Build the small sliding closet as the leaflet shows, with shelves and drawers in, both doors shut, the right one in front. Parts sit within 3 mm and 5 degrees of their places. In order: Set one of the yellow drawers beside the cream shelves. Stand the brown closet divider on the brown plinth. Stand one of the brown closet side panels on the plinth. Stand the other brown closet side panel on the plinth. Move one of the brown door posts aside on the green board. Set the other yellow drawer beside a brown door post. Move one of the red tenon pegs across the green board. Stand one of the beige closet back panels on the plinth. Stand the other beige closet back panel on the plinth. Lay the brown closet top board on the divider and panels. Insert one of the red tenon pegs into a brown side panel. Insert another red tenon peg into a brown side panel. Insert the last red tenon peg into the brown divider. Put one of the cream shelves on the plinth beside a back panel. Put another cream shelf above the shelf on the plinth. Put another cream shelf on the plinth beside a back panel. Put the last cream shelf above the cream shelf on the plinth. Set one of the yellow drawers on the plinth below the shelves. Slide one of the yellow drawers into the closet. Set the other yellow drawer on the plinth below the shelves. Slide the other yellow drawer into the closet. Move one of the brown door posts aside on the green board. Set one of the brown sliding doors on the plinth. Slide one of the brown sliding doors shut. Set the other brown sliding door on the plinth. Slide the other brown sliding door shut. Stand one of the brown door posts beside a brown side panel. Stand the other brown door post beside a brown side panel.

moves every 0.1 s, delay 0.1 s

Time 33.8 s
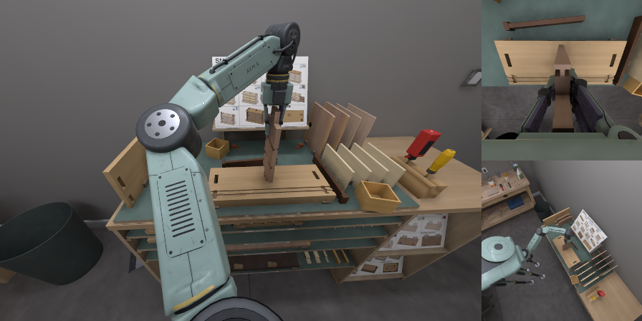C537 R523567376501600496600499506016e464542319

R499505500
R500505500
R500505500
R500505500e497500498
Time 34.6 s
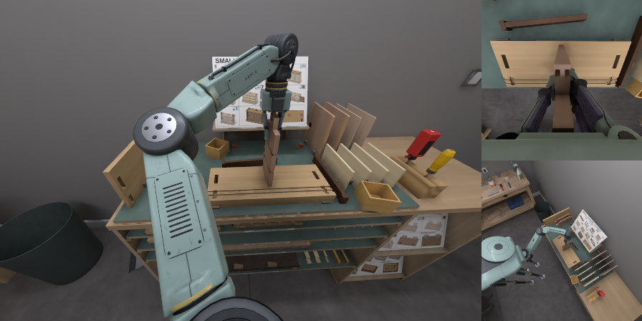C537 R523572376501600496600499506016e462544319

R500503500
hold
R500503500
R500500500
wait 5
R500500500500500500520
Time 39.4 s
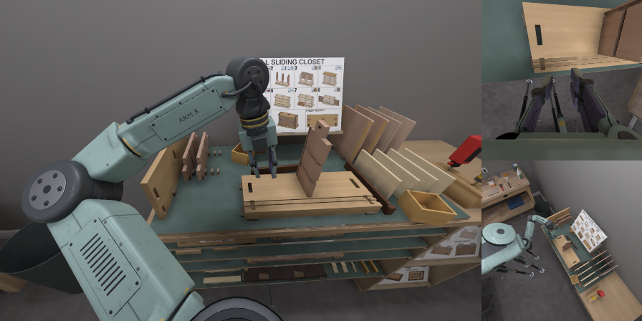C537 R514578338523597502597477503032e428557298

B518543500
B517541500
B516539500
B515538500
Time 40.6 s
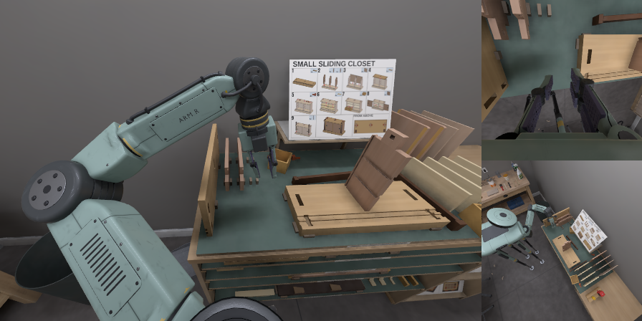C537 R514578338524597502597476503032e428557298

hold
hold
hold
R497500507501500499500
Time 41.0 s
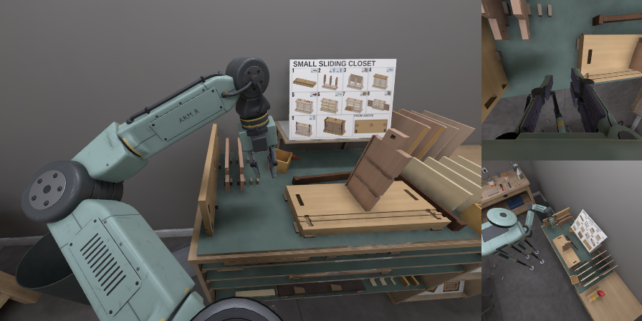C537 R514578338523597502597477503032e428557298

R494499516503500497500
R488499530505500495500e496511500
R484499542507501494500e496514501
R481499547507501496500e500511505
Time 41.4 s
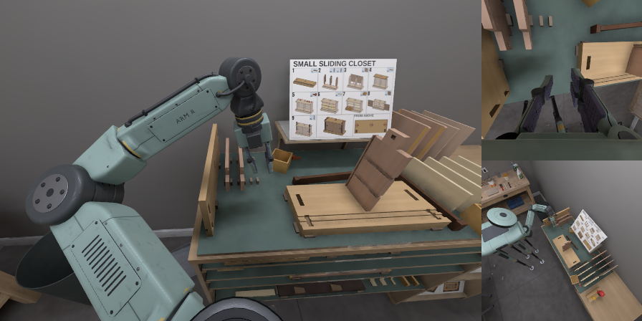C537 R510578348528596507596471502032e426561298

R479500548506501499500e504506508
R475505546502500505500e510498512
R471511545498499510500e516494517
R469514543495498513500e520489518
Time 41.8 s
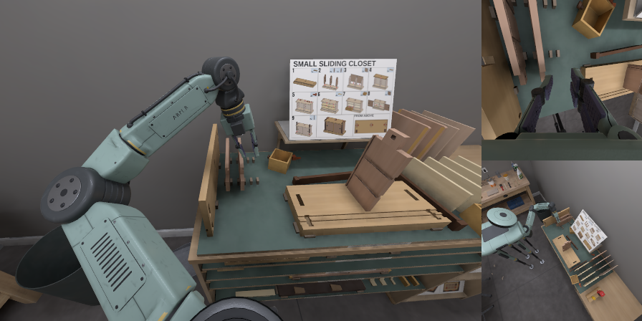C537 R501579367527596511596473500032e430562304

R468514541494497514500e523487519
R468514539495497514500e525489521
R472513536495498513500e526490520
R479510527496498510500
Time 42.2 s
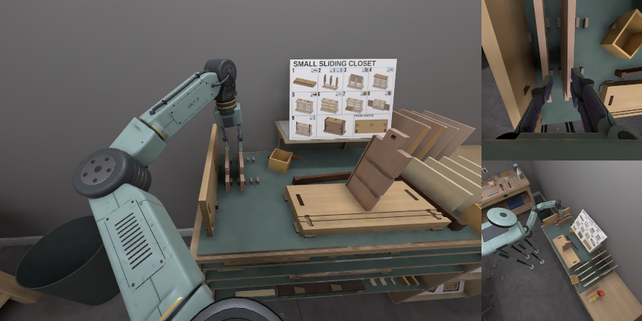C537 R486586386506600502600494505032e440558312

R487505516498499507500
R493502507
R498500503501500502500
R500500501
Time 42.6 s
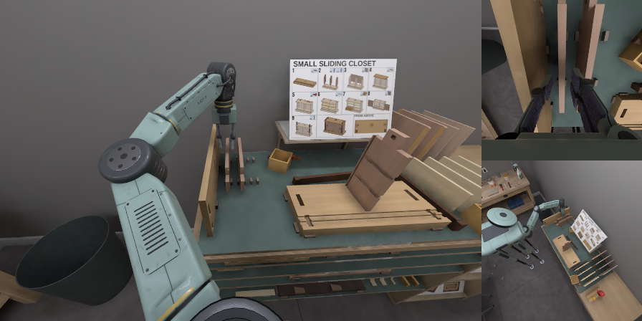C537 R482588391500600500600500506032e444557315

hold
hold
hold
hold
R501507500
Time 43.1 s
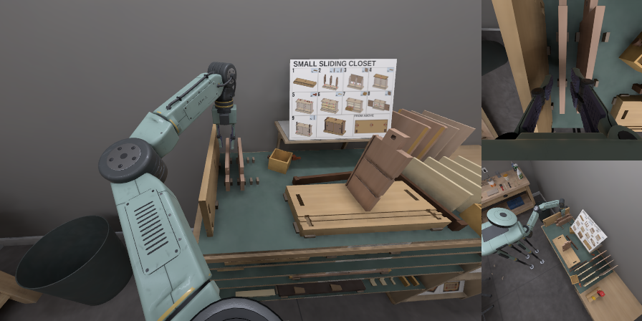C537 R482588391500600500600500506032e444557315

R501515500
R500524501
R500529501
R500526500e494511499
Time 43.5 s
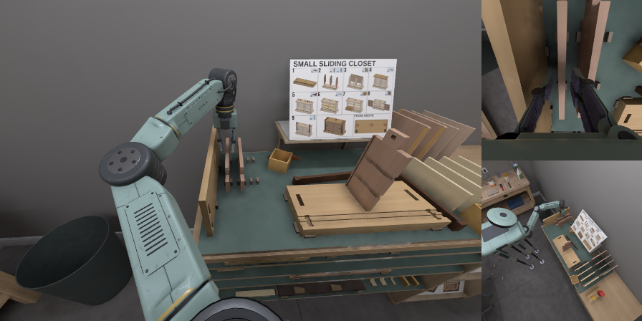C537 R483595391500600500600500506032e442562315

R500520500
R500511500
R500507500
R500504500
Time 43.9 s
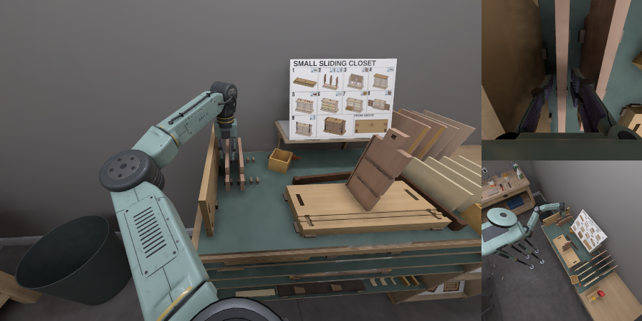C537 R483602391500600500600500506032e440564315

hold
hold
R500500500500500500468
hold
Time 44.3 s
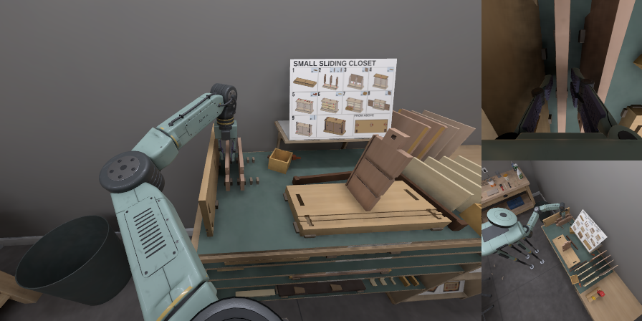C537 R483603391500600500600500506032e440565315

hold
hold
hold
hold
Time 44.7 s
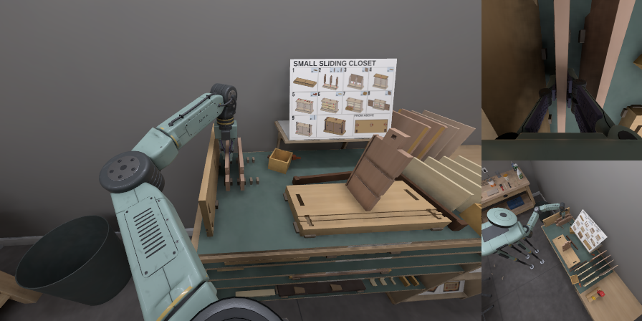C537 R483603391500600500600500506014e440565315

hold
hold
hold
hold
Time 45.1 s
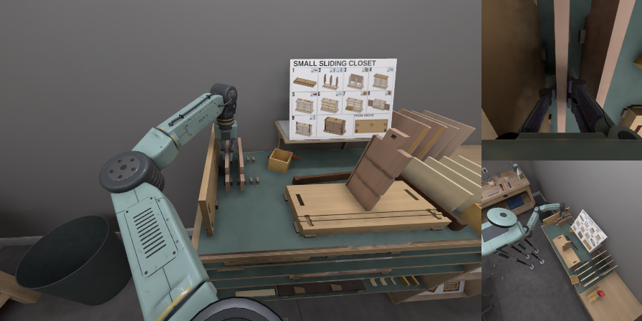C537 R483603391500600500600500506014e440565315

hold
R500495500
R500489500
R501479500
R501470499
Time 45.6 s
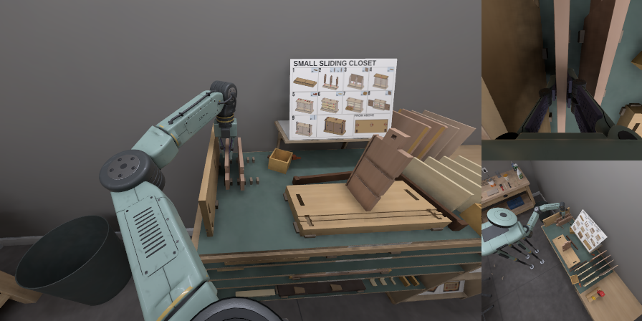C537 R483597391500600500600500506014e441563315

R500465499e509480500
R500464500e510478499
R500465500
R501465500
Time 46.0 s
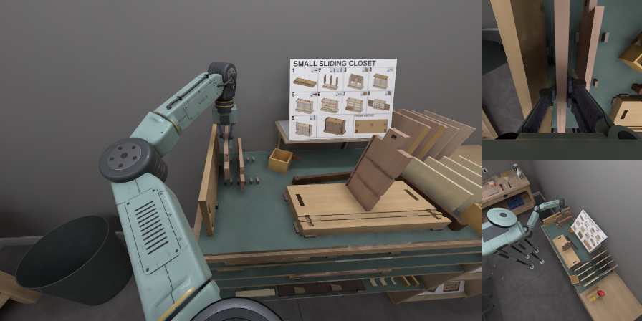C537 R483582391500600500600500506014e445555315

R503466500500498500500
R506468499500496499500
R511469499501493498500e513483500
R516471498501490497500e513484499
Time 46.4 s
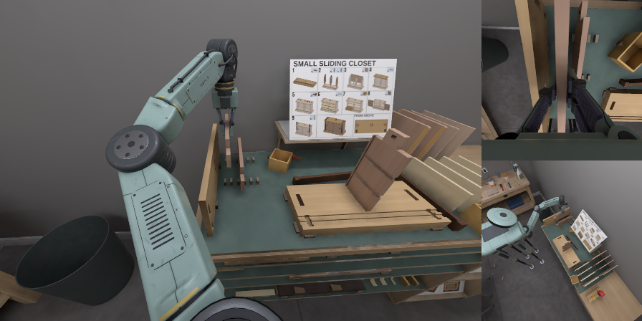C537 R486569390502600501599498513014e451549316

R520473497501487495500e512486500
R524476497502485494500e510490500
R527476497502483494500e509490499
R528478496502482494500e509490499
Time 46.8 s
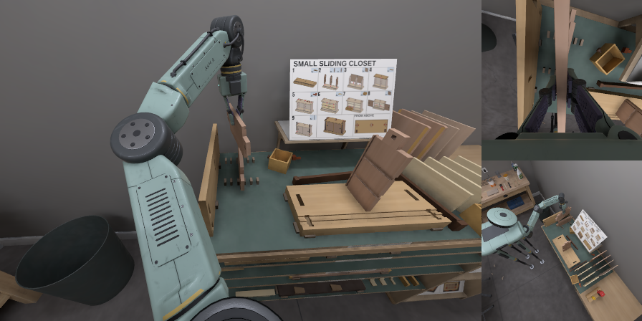C537 R495560389509600504594490533014e456543316

R529478496501482493500e509490499
R529478496501482493500e509490498
R529477497502481493500e509489498
R528477497502482493500e509490497
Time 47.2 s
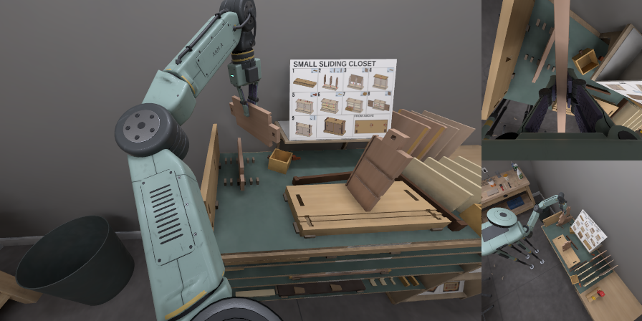C537 R509549388518598511578479559014e460539315

R529477496502482493500e510489497
R528478496502482493500e509488496
R529478496502482493500e510491498
R529477496502482493500e512495502
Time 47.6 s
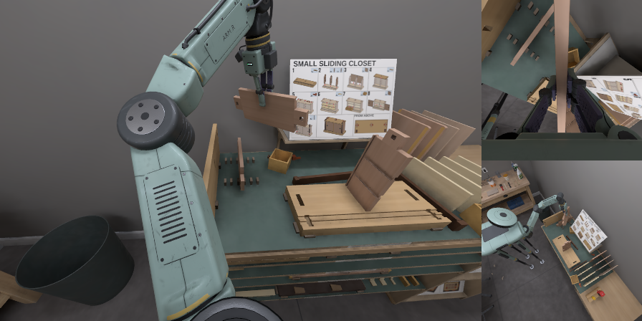C537 R520541386523596518560472575014e464534314

R528477497502482493500
R527479497501482493500
R523483494501482493500
R518488492501482492500e499500500
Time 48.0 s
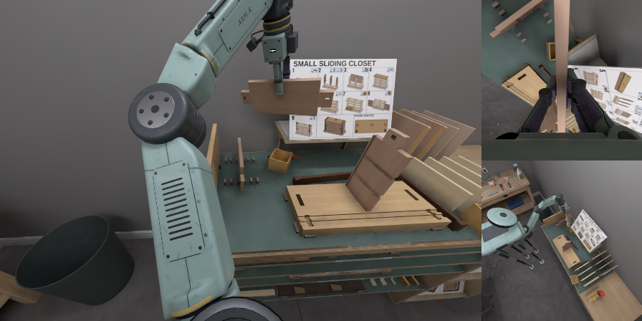C537 R532532384526593527532465588014e469531314

R509496490500482492500e490510504
R501503488498482491500e482514503
R494511484497483491500
R489515483496484491500
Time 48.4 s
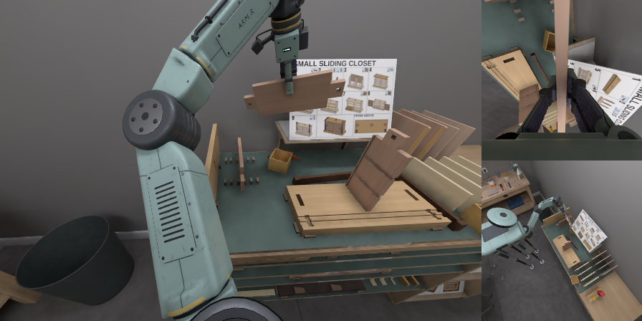C537 R532534379530590533506464593014e461536314

R491510489497491494500
R497504495
hold
hold
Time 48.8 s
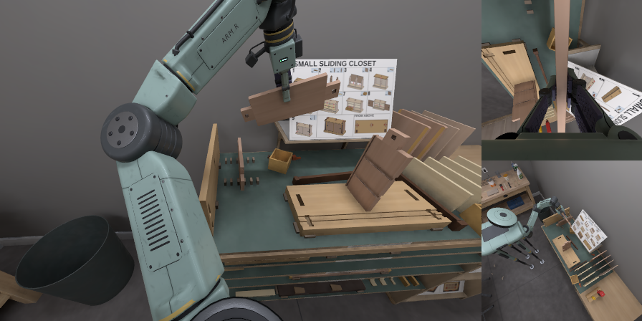C537 R530537376532589533497467594014e456539313

R492509492498493496500
R484518484497486492500
R479523479496483490500e459518482
R481522479496484491500
